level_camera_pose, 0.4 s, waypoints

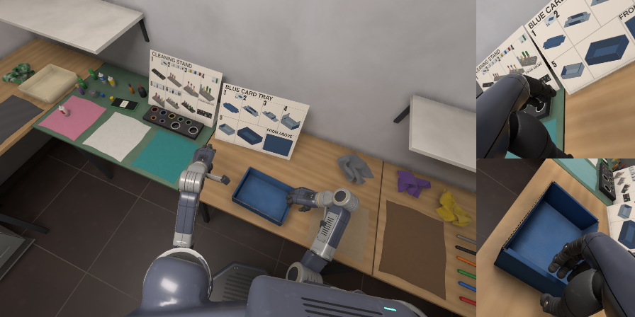R 290 906 295, -1 100 0, -88 -1 48, 29, tips 15 25 124, 21 69 125, 4 69 125, -13 70 121, -27 72 109. L -76 814 449, 3 96 27, -14 27 -95, 96, tips 15 9 124, 21 -102 125, 4 -102 125, -13 -103 122, -28 -100 105. Base. Camera 1004, 4 86 50, 100 -5 0
R573726324499600500412499548029t500500500i500500500m500500500r500500500l500500500 L481703362503596527486527405096t500500500i500500500m500500500r500500500l500500500 B500500500

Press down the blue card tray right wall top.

R573730323499600500412499548030i500499500m500499500 L481703362503596527486527405095l500498500
